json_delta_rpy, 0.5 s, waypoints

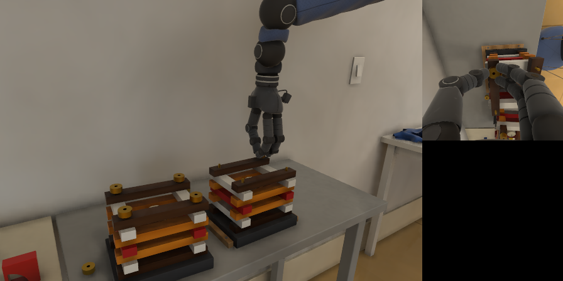R 674 -306 181, 1 0 -100, -92 40 -1, 12, tips 0 -18 176, 15 16 177, -15 16 177. Base. Camera 261 379 456, 63 -72 -31, -75 -66 2

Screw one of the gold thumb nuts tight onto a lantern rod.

{"arm": {"position": {"x": -2.5, "y": -1.0, "z": -0.5}, "rotation": {"roll": 0.5, "pitch": 0.4, "yaw": -54.3}, "grip": 0.00, "thumb": {"thumb_x": 0.0, "thumb_y": 12.8, "thumb_z": -5.2}, "index": {"index_x": 0.0, "index_y": -7.0, "index_z": -2.0}, "middle": {"middle_x": 0.0, "middle_y": -8.7, "middle_z": -3.0}}}
